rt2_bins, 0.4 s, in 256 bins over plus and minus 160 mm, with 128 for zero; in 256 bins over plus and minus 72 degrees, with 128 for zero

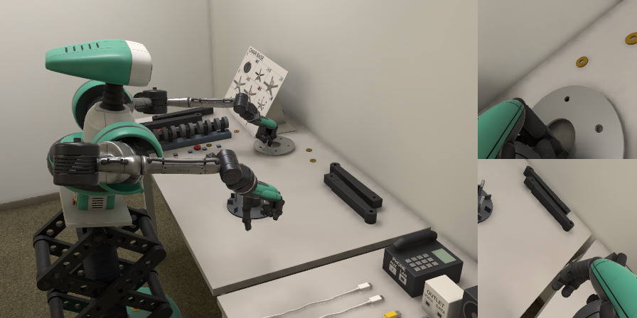R 355 -456 180, 0 -1 -100, 96 27 0, 66, tips 15 6 125, 24 87 125, 6 88 126, -10 40 66, -21 39 59. L 690 240 13, 2 0 -100, -100 -6 -2, 0, tips 21 -44 80, 17 -48 124, 6 -43 74, -10 -40 66, -23 -39 60. Base. Camera -97 -1513 954, 31 83 -46, 93 -37 -3

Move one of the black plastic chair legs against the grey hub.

0 128 128 128 128 128 128 78 128 128 128 128 128 128 128 128 128 128 128 128 128 128 128 103 127 128 128 128 128 255 128 128 128 128 128 129 128 128 128 128 128 128 128 128 128 128 128 128
